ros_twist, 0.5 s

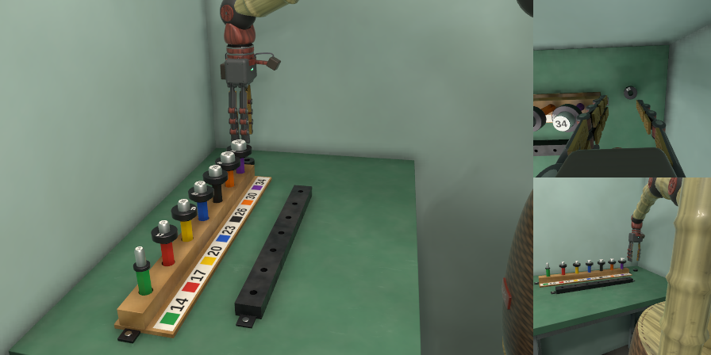R 771 -297 899, 0 0 -100, 0 -100 0, 58. Camera 419 789 1268, 24 -88 -40, -97 -25 -3

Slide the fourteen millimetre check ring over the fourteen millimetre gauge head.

twist: {linear: {x: 0.007, y: -0.037, z: -0.073}, angular: {x: 0.01, y: 0.00, z: 0.00}}
gripper: {position: 0.052}
